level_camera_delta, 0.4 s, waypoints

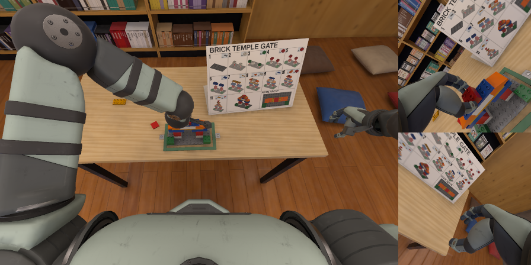R 441 484 274, -1 100 -1, 18 1 98, 44, tips 13 11 104, 20 67 105, 5 68 105, -8 34 55. L -47 563 357, -1 100 1, 0 1 -100, 26, tips 13 -20 104, 19 -59 105, 5 -58 105, -9 -37 47. Base. Head 0 62. Camera 1421, 0 88 47, 100 0 0

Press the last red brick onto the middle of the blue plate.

R500500500500500500499t500500500i500501500m500500500r500500500 L498503500500500500485t503471489i498516495m499515494r500500500 B500500500
